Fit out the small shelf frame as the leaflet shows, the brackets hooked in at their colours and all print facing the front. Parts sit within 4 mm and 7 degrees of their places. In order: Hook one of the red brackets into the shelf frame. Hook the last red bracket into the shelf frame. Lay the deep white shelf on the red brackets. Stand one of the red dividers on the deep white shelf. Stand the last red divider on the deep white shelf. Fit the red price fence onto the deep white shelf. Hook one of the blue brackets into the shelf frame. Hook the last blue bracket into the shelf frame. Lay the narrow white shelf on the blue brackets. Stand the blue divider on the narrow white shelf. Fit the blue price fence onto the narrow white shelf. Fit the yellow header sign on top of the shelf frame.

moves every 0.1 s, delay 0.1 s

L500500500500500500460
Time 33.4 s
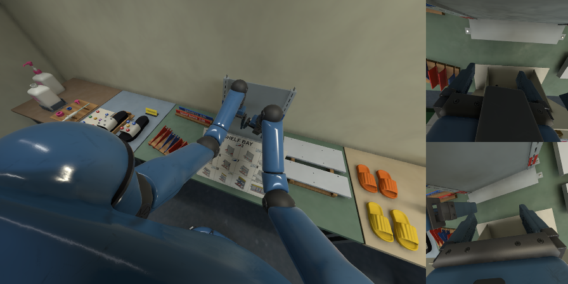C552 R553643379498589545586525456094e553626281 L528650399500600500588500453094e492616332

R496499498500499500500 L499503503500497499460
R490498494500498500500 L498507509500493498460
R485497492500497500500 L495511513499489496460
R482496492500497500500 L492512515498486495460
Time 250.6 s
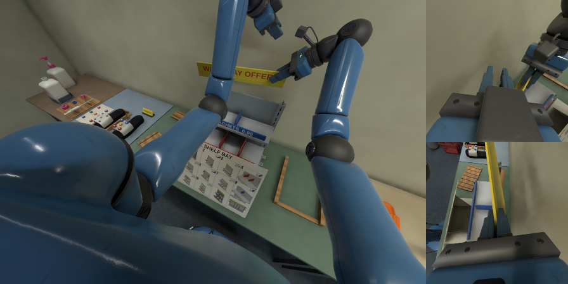C552 R556572386439570538532478592009e575579307 L554537399571555544512551415020e498579351

hold
hold
hold
hold
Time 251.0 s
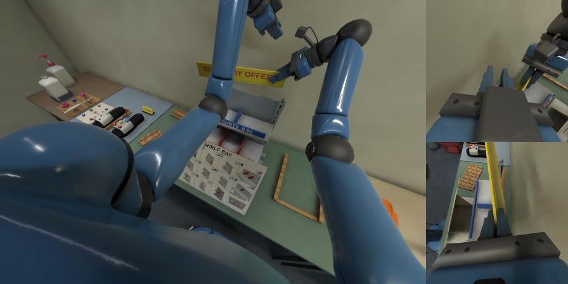C552 R556574386439570537532479593009e575579300 L554539399571556543513550414020e498579344

hold
hold
hold
hold
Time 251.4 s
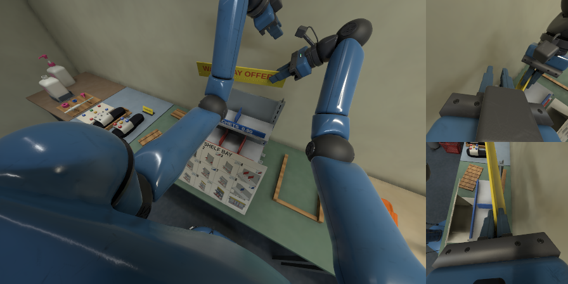C552 R556572386439570537532478592009e575579303 L554538399571555543512551415020e498579347

hold
hold
R505502502498502502500
R512504503496504503500
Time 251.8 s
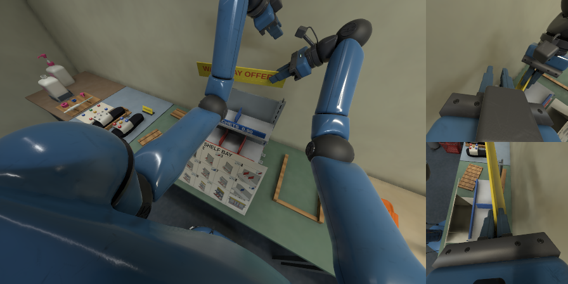C552 R556574386439570537532479592009e575579301 L554539399571556543512550414020e498579345

R520509507493506505500
R524513511492508506500
R522513511492507506500
R518512509493506505500
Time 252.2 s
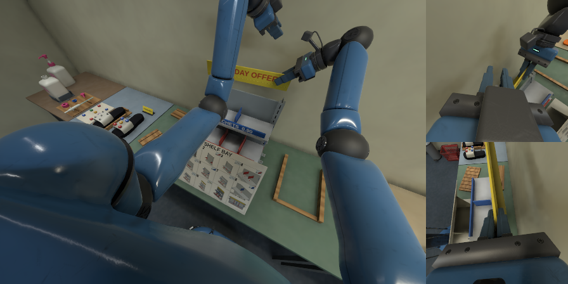C552 R565578390437570535542492590009e579573302 L554538399571556543512550415020e498579346

R512508506495505503500
R507504502498503502500
R502500500
hold
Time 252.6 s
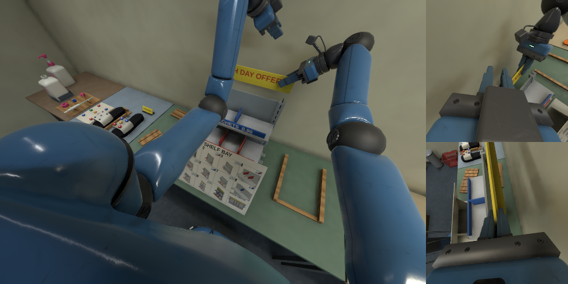C552 R570582392437569534547500588009e582566301 L554538399571556543512550414020e498579346

R500499500500500500500 L500499499
hold
R499499500
hold
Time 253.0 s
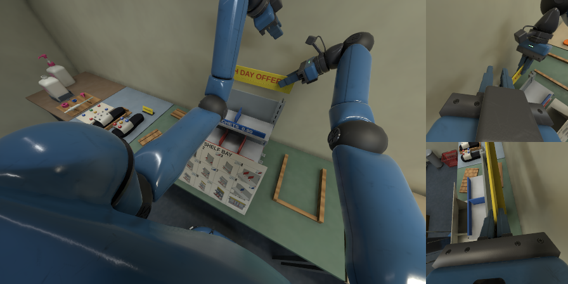C552 R570582393437570534547500588009e582566301 L554538399571556543512550414020e498579346

hold
R500499499
hold
hold
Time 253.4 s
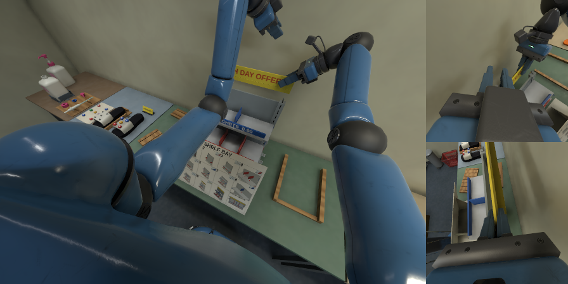C552 R570582393437570534547500588009e582566301 L554538399571556543512550414020e498579346

R498499496
R495500491
R493501486
R492501484
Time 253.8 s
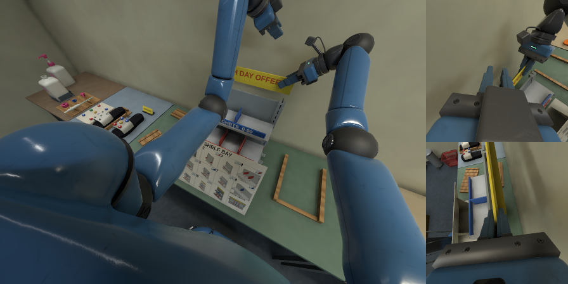C552 R569582390437570534548500588009e582571301 L554538399571556543512550414020e498579346

R493501486
R494501490500500501500
R497504494
R499508498
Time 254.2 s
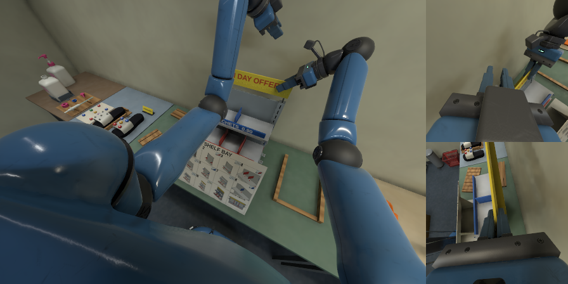C552 R566583385437570534548500588009e581582300 L554538399571556543512550414020e498579346

R500509500
R500510500
R499509500
R500505500
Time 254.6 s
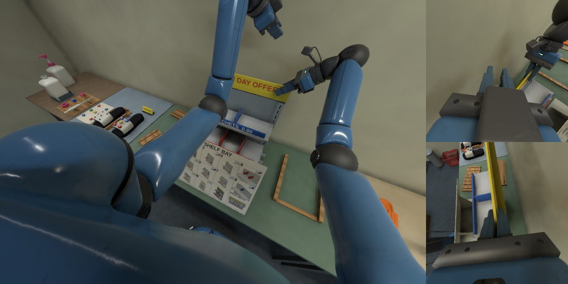C552 R566588385437570534547501588009e580585299 L554538399571556543512550414020e498579346

R500502500
hold
hold
hold
R499501500500500500511
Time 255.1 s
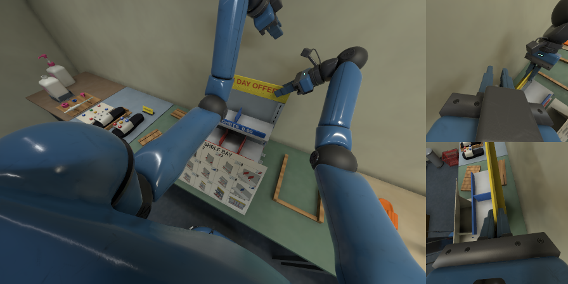C552 R566588385437570534547500588009e581586299 L554538399571556543512550414020e498579346

hold
hold
hold
hold
R500499499
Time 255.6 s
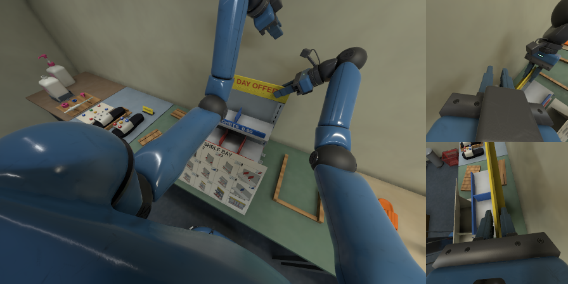C552 R566589385437570534547500588020e580586298 L554538399571556543512550414020e498579346

hold
hold
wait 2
R504489498
R508478495
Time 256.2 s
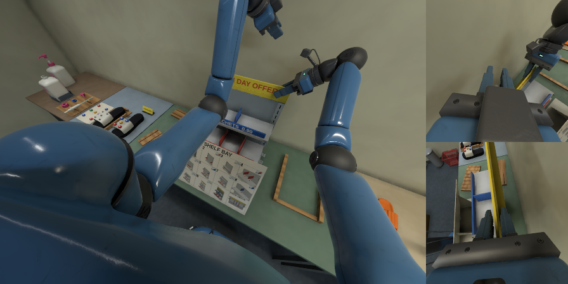C552 R566587384437570534547500588020e581585298 L554538399571556543512550414020e498579346

R511469493
R512465492
R513464492
R512468492
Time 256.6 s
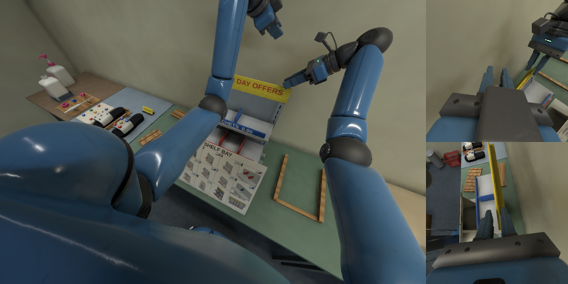C552 R571575382437570534548500588020e584578299 L554538399571556543512550414020e498579346

R508477495
R505485497
hold
hold
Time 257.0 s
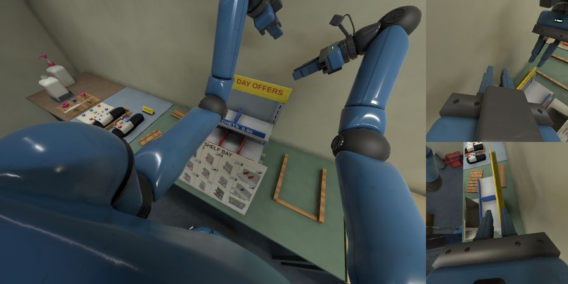C552 R574566380437570534547500588020e587570299 L554538399571556543512550414020e498579346

hold
R500499500
hold
hold
hold
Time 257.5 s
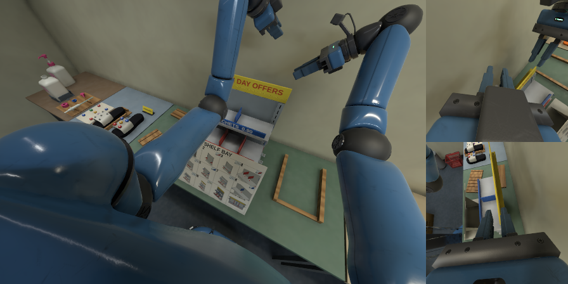C552 R574566380437570534547500588020e587570299 L554538399571556543512550414020e498579346

hold
hold
hold
hold
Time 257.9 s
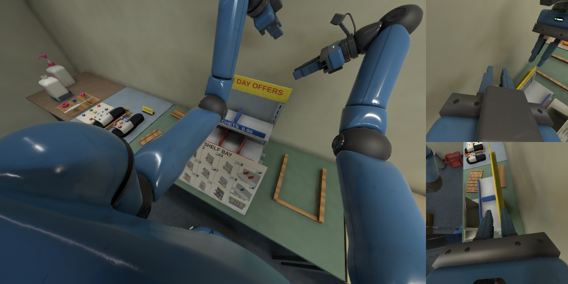C552 R574566380437570534547500588020e587570299 L554538399571556543512550414020e498579346

hold
hold
hold
hold
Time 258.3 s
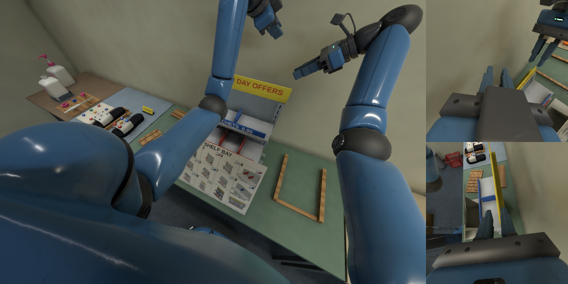C552 R574566380437570534547500588020e587570299 L554538399571556543512550414020e498579346

done
